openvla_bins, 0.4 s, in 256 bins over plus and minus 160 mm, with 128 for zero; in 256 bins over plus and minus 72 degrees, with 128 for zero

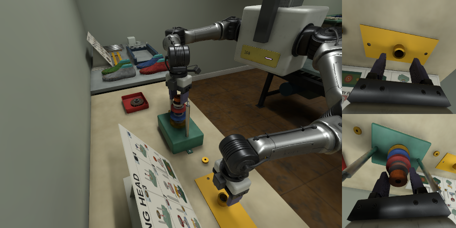R 32 -69 688, 3 80 60, 74 38 -55, 48. L 170 236 504, 4 80 60, 36 55 -76, 58. Base. Camera 572, -4 -80 -60

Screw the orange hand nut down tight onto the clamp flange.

128 128 128 125 55 74 130 128 128 128 128 128 128 158 128 128 128
